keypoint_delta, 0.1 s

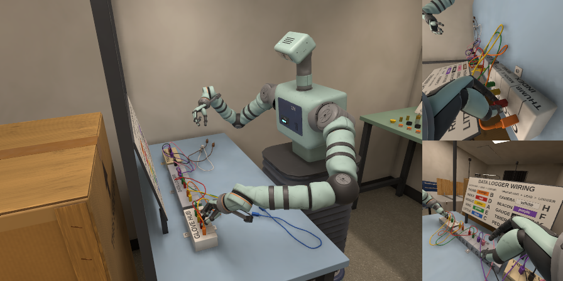R -70 476 1299, 19 77 -61, -82 -21 -53, 14, tips 12 21 105, 13 58 106, 5 37 62. L -62 645 774, -64 74 -19, 29 1 -96, 0, tips 12 -30 104, 14 -48 106, 6 -37 55. Base. Camera 1535, -2 40 92, 100 5 0

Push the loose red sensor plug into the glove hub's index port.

R500500500496499497504501502t500500500i500500500m500500500 L500507498503500496500500504t504471485i506530482m500500499 B500500500
